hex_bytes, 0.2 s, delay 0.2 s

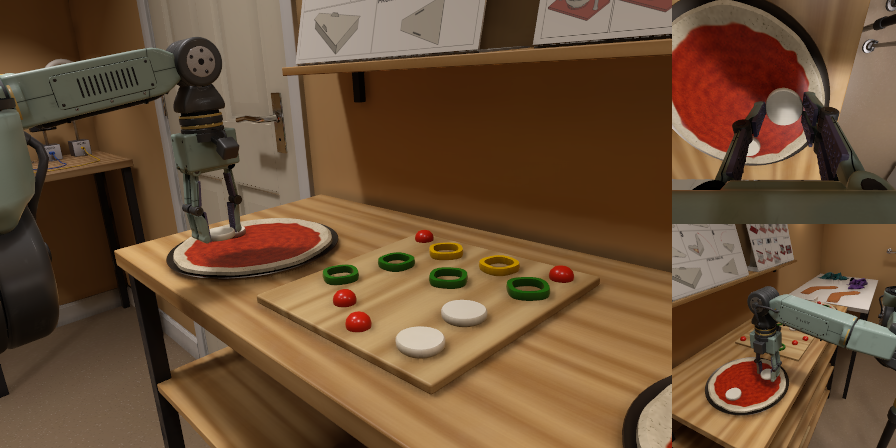R -207 235 820, 1 100 -1, -77 0 -63, 47. Base. Camera 300, -2 29 96, 100 8 0

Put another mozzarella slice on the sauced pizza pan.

7FC7FF887800800800A02800800800
